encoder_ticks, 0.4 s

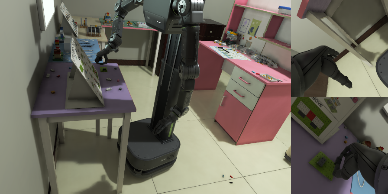R joints 6 70 -68 120 -13 -55 100, 317 -303 791, 2 -1 -100, 98 -20 2, 11, tips 15 22 91, 15 54 92, 5 38 53, -8 35 47, -18 35 43. L joints -3 19 -113 32 -61 -65 160, 115 246 539, 22 9 -97, -97 8 -21, 81, tips 13 10 103, 18 -89 104, 3 -90 105, -11 -90 102, -24 -88 86. Torso joints 814. Base. Camera 781 972 1361, -49 -70 -51, -85 50 13
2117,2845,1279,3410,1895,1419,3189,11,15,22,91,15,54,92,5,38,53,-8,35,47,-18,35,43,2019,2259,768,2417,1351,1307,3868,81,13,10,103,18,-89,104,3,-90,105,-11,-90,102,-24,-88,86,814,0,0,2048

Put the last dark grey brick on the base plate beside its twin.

2079,2802,1275,3382,1848,1384,3240,0,15,26,88,16,48,90,5,38,53,-8,35,47,-18,34,44,2019,2259,767,2416,1351,1307,3869,81,13,10,103,18,-89,104,3,-90,105,-11,-90,102,-24,-88,86,814,0,0,2048
